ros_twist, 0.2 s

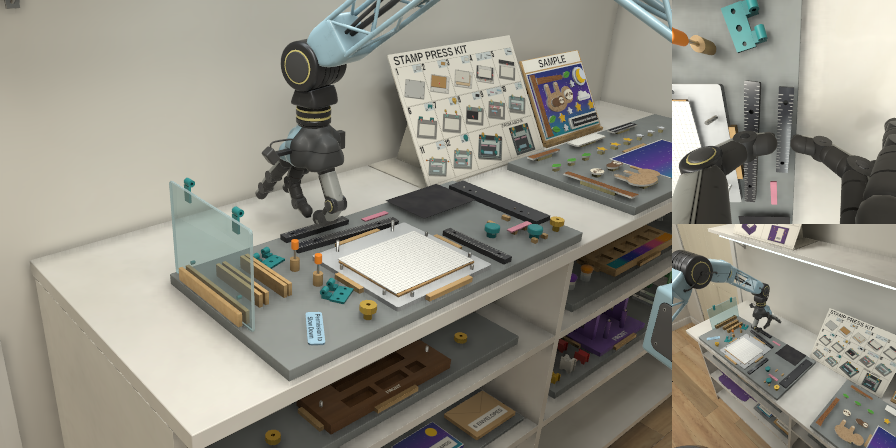R 798 367 898, -1 0 -100, 97 24 -1, 15, tips 0 -20 158, 30 125 156, 0 18 160, -30 124 157. Base. Camera -283 802 1439, 83 -37 -43, -39 -92 3

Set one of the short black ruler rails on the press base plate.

twist: {linear: {x: 0.001, y: 0.001, z: -0.027}, angular: {x: 0.01, y: -0.06, z: 0.00}}
gripper: {position: 0.015}
thumb: {thumb_x: 0.000, thumb_y: 0.000, thumb_z: 0.000}
index: {index_x: 0.000, index_y: 0.000, index_z: 0.000}
middle: {middle_x: 0.000, middle_y: 0.000, middle_z: 0.000}
ring: {ring_x: 0.000, ring_y: 0.000, ring_z: 0.000}
cmd_vel: {linear: {x: 0.000, y: 0.000}, angular: {z: 0.00}}
